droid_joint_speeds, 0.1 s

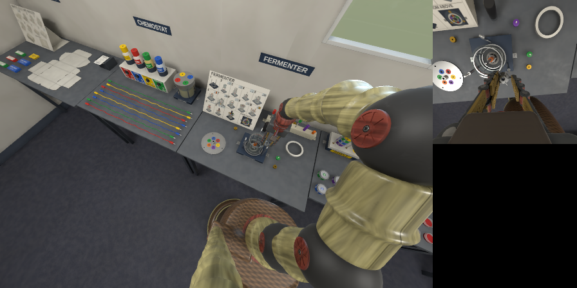R joints -12 4 28 110 0 39 18, 480 100 998, -1 0 -100, -9 -100 0, 31. Torso joints 252. Base. Camera 32 217 1722, 40 17 -90, 40 -92 0

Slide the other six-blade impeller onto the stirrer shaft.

[-0.20, 0.27, -0.07, -0.34, 0.02, 0.11, 0.01, 0.78, 0.000, 0.000, 0.000, 0.00]
